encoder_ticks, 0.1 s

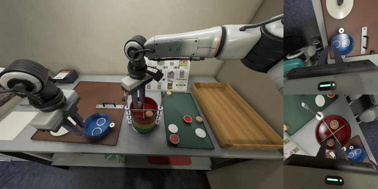R joints 107 8 -104 85 -72 81 29, 451 14 140, 0 0 -100, -70 71 0, 29. L joints 116 66 -113 133 -81 83 -29, 327 254 123, 0 0 -100, 100 -6 0, 22. Torso joints 381. Base. Head 0 45. Camera 151 0 503, 71 0 -71, 0 -100 0
3264,2139,868,3013,1226,2967,2376,29,3373,2796,757,3564,1121,2996,1720,22,381,0,0,2048,2047,2560

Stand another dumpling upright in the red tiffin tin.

3265,2139,870,3013,1227,2968,2376,33,3373,2796,757,3564,1121,2996,1720,22,381,0,0,2048,2047,2560
